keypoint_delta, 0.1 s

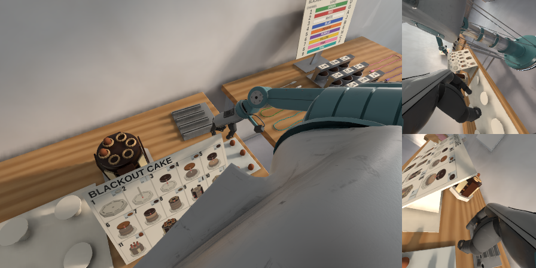R 80 603 461, -1 100 0, -99 -1 15, 19, tips 15 24 124, 15 71 125, 7 44 74. L -539 486 -263, -29 87 40, -79 2 -61, 24, tips 15 -20 124, 15 -74 126, 7 -43 74. Base. Head -48 52. Camera 1608, 0 79 62, 100 0 0

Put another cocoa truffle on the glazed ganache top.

R530533469498500503506500497t500500500i500500500m500500500 L500500500496500497503500503t500500500m500500500 B500500500
